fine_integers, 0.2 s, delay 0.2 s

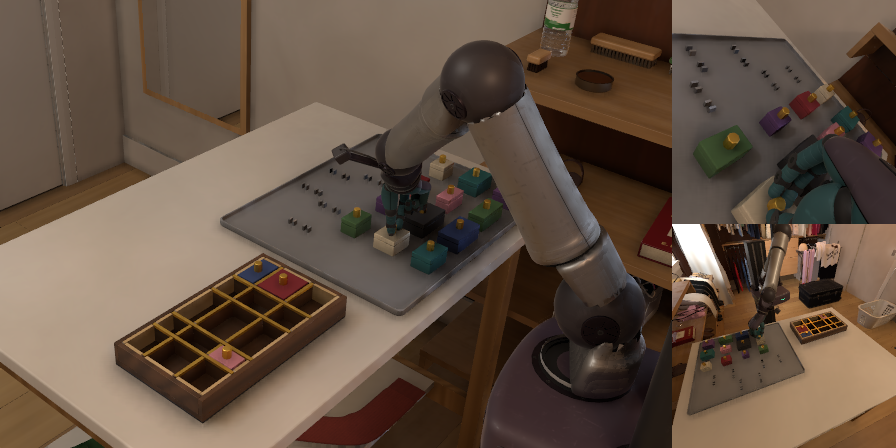R 473 -243 54, 0 0 -100, 24 -97 0, 7, tips 15 36 125, 24 58 125, 7 57 126, -9 41 63, -21 39 58. Base. Camera -55 990 880, 39 -75 -53, -87 -50 6
47286,-24265,5360,31188,3733,57,698,1535,3553,12463,2387,5799,12530,653,5703,12589,-946,4064,6340,-2112,3931,5755,0,0,0

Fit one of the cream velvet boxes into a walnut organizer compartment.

47610,-21408,11842,31188,3731,59,0,1605,4267,12293,2287,5599,12430,653,5403,12389,-1046,4064,6040,-2114,3994,5480,7,-1,-1
